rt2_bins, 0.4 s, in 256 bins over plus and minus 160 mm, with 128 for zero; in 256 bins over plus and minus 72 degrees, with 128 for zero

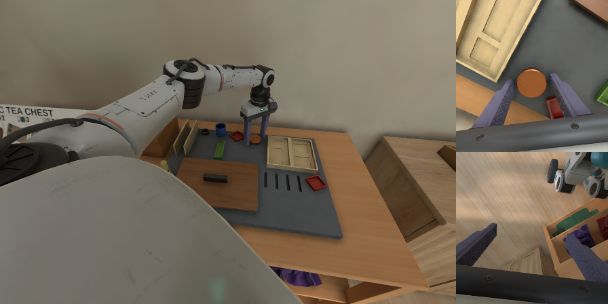R 250 -351 302, 0 0 -100, 0 100 0, 128. L 599 437 40, 1 0 -100, -98 20 -1, 68. Base. Head 49 44. Camera 124 62 532, 47 54 -69, 75 -66 0

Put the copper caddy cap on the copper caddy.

0 128 128 128 128 128 128 0 128 128 128 128 128 128 169 128 128 128 128 128
